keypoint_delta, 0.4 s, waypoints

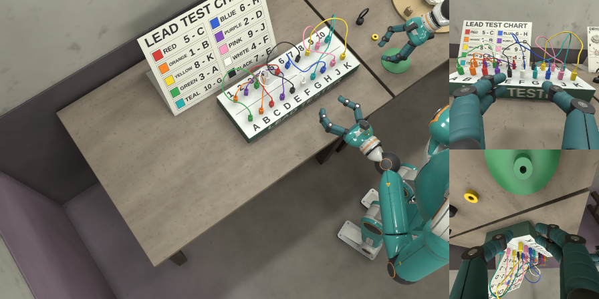R 519 1266 766, -59 80 -12, 20 0 -98, 35, tips 0 -27 146, 12 26 147, -12 25 147. L 328 1253 558, -61 5 79, 80 1 61, 59, tips 0 39 146, 12 -37 147, -12 -37 146. Base. Camera 1351, 0 95 32, 100 0 0

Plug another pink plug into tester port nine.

R499500501503500494501500503t500501500i500499500m500499500 L485498480532501526466500474t500525500i500476500m500477500 B500500500
